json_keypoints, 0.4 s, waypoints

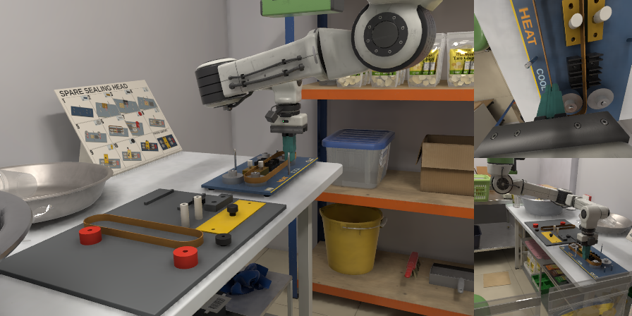R 668 -397 53, 0 -4 -100, 100 1 0, 0. Base. Camera 206 779 348, 46 -86 -23, -88 -47 -4
{"arm": {"points": [668.1, -392.0, 172.5, 657.6, -396.7, 52.6, 678.0, -396.4, 52.5]}, "base": [0.0, 0.0, 0.000]}

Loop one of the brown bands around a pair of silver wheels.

{"arm": {"points": [668.0, -394.1, 166.5, 658.1, -397.1, 46.5, 678.3, -396.8, 46.6]}, "base": [0.0, -0.1, -0.001]}
